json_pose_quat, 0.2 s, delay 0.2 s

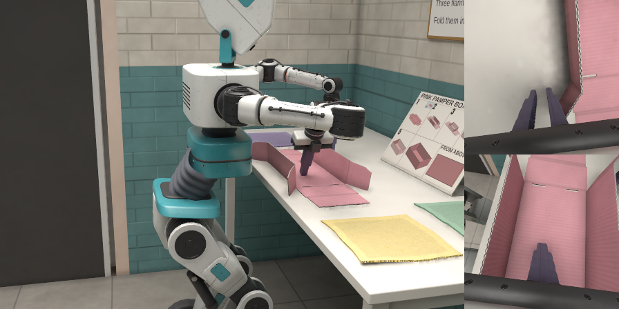R 333 -42 19, 0 43 -90, 100 0 0, 0. L 508 150 29, 0 0 -100, -100 -1 0, 22. Base. Camera -284 -1582 536, 22 94 -27, 97 -23 1
{"right": {"position": [0.333, -0.042, 0.019], "rotation": [0.156, -0.691, -0.689, -0.155], "gripper": 0.000}, "left": {"position": [0.508, 0.150, 0.029], "rotation": [0.000, -0.709, 0.705, 0.001], "gripper": 0.022}, "base": [0.000, 0.000, 0.000]}

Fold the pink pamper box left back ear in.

{"right": {"position": [0.334, -0.042, 0.013], "rotation": [0.154, -0.691, -0.689, -0.153]}, "left": {"position": [0.472, 0.186, 0.029], "rotation": [0.001, -0.709, 0.705, 0.000], "gripper": 0.045}}
